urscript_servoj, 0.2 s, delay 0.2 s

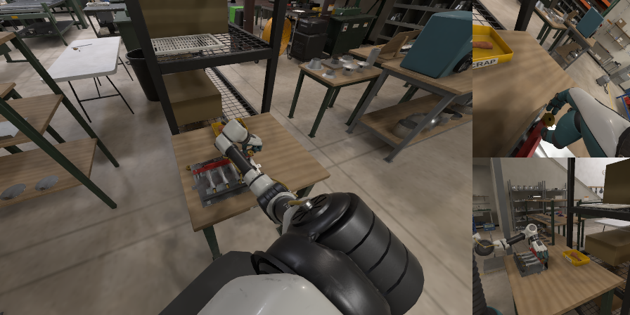R joints 23 24 77 -15 -99 84, 447 -515 75, 0 0 -100, -11 -99 0, 34, tips 15 23 124, 24 71 126, 6 71 125, -10 40 66, -22 39 59. Torso joints 440. Base. Head -42 47. Camera 51 -59 682, 50 -46 -73, -67 -74 0
servoj([0.3954, 0.4251, 1.3478, -0.2619, -1.7304, 1.4643])
rq_move(166)
set_thumb([0.015, 0.023, 0.124])
set_index([0.024, 0.071, 0.126])
set_middle([0.006, 0.071, 0.125])
set_ring([-0.010, 0.040, 0.066])
set_little([-0.022, 0.039, 0.059])
set_torso([0.440])
set_base([0.000, 0.000, 0.0000])
set_head([-0.7399, 0.8198])

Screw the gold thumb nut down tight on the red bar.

servoj([0.3930, 0.4244, 1.3412, -0.2597, -1.7220, 1.4725])
rq_move(169)
set_thumb([0.015, 0.025, 0.124])
set_index([0.024, 0.068, 0.126])
set_middle([0.006, 0.069, 0.125])
set_ring([-0.010, 0.041, 0.066])
set_little([-0.021, 0.038, 0.059])
set_base([0.000, 0.000, 0.0006])
